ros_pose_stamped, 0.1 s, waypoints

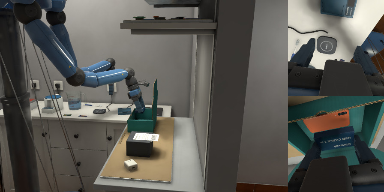R 586 44 118, 34 -8 -94, 22 98 -1, 79. L 375 503 114, 0 0 -100, 0 -100 0, 94. Base. Camera 522 -1387 562, 5 97 -25, 100 -6 0
right_pose: {position: {x: 0.5862, y: 0.0444, z: 0.1176}, orientation: {x: 0.107, y: 0.978, z: -0.023, w: 0.175}}
right_gripper: {position: 0.0787}
left_pose: {position: {x: 0.3748, y: 0.5034, z: 0.1140}, orientation: {x: -1.000, y: 0.000, z: 0.000, w: 0.000}}
left_gripper: {position: 0.0940}
base: {forward: 0.0000, left: 0.0000, turn_left: 0.000}

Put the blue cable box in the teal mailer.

right_pose: {position: {x: 0.5891, y: 0.0603, z: 0.1156}, orientation: {x: 0.097, y: 0.980, z: -0.016, w: 0.172}}
right_gripper: {position: 0.0775}
left_pose: {position: {x: 0.3748, y: 0.5032, z: 0.1142}, orientation: {x: -1.000, y: 0.000, z: 0.000, w: 0.000}}
base: {forward: 0.0000, left: 0.0002, turn_left: 0.000}
